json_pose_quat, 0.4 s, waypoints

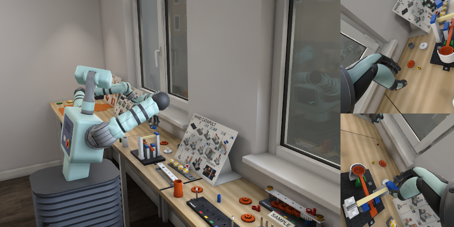R 476 76 206, -6 3 -100, 89 46 -4, 11, tips 14 29 104, 19 53 104, 3 52 103. L 501 353 218, 0 0 -100, -86 50 0, 28, tips 13 -19 104, 17 -60 105, 4 -60 105. Base. Camera -274 -1656 816, 43 86 -27, 89 -46 -3
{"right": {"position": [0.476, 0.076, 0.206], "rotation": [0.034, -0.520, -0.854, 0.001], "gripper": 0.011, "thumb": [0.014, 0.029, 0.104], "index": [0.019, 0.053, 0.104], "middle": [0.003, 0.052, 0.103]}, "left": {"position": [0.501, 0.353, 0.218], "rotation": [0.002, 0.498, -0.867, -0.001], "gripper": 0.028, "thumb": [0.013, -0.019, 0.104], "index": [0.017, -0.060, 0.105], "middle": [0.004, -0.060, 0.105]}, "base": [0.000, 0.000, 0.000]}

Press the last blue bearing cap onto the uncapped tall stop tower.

{"right": {"position": [0.416, 0.084, 0.203], "rotation": [0.041, -0.631, -0.774, -0.001], "gripper": 0.000, "thumb": [0.014, 0.044, 0.098], "index": [0.018, 0.047, 0.102], "middle": [0.003, 0.046, 0.101]}, "left": {"thumb": [0.014, -0.019, 0.104]}}
